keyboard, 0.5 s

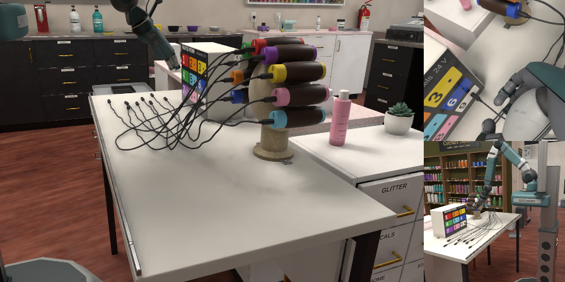R -122 173 1126, 21 63 75, 55 56 -62, 14, tips 18 27 106, 17 67 108, 6 44 74. Camera 370, 1 36 93, 100 -2 0

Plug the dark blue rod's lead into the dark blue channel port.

> a43 f14 w55 k4 q18 l8
